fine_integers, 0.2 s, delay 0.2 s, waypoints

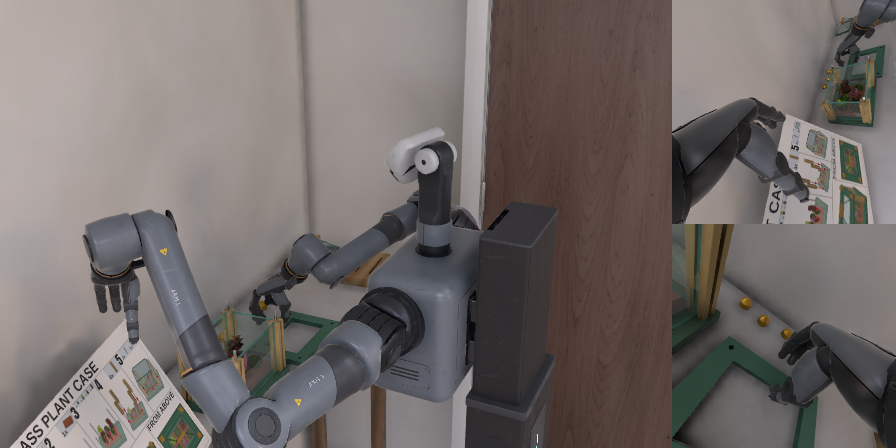R 515 -131 39, 0 0 -100, 100 4 0, 44, tips 16 17 123, 26 77 124, 6 77 124, -13 40 67. L 450 400 333, 1 -1 -100, -76 64 -1, 96, tips 17 13 122, 29 -106 123, 6 -107 125, -18 -107 121. Camera -452 1290 1015, 44 -81 -39, -88 -47 -3
51519,-13103,3922,-21716,-22649,22,4355,1642,1693,12328,2628,7691,12441,560,7705,12423,-1309,4003,6665,44997,39956,33276,-13228,28450,-137,9600,1694,1268,12195,2906,-10600,12348,560,-10692,12459,-1799,-10700,12100

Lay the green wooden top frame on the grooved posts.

51443,-13019,1552,-21565,-22799,-51,4363,1643,1677,12328,2606,7697,12437,560,7710,12419,-1325,4017,6645,44980,39961,33260,-13328,28448,-140,9600,1695,1267,12196,2906,-10599,12348,560,-10692,12459,-1799,-10699,12100
